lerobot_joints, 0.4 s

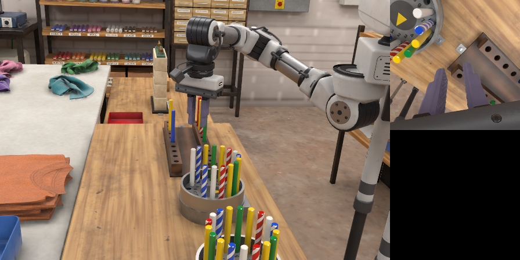R joints 43 107 -71 114 -67 100 2, 632 126 184, 1 -1 -100, 96 -28 1, 22. Torso joints 576. Base. Camera 463 1104 555, 16 -91 -37, -98 -19 4
{"j1.pos": 42.6, "j2.pos": 106.7, "j3.pos": -70.7, "j4.pos": 113.7, "j5.pos": -67.1, "j6.pos": 100.4, "j7.pos": 2.2, "grip.pos": 20, "t1.pos": 575.6, "forward.pos": 0.0, "left.pos": 0.0, "turn_left.pos": 0.0}

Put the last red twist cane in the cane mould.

{"j1.pos": 57.7, "j2.pos": 105.4, "j3.pos": -69.0, "j4.pos": 114.7, "j5.pos": -67.3, "j6.pos": 101.9, "j7.pos": -16.3, "grip.pos": 20, "t1.pos": 574.9, "forward.pos": 0.1, "left.pos": -0.1, "turn_left.pos": 0.0}
